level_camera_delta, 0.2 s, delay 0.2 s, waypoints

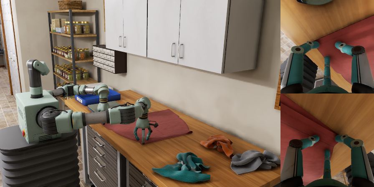R 21 747 1536, 0 100 0, -84 0 -55, 50, tips 0 -33 147, 28 16 146, -28 16 147. L -266 748 1844, 0 100 0, 84 0 55, 50, tips 0 33 147, 28 -17 147, -28 -16 147. Base. Camera 765, 0 28 96, 100 -1 0

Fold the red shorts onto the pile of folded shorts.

R499503500500500500501t500500499i502501501m499500500 L499502501500500499501t500500500i500500500m500500500 B500500500
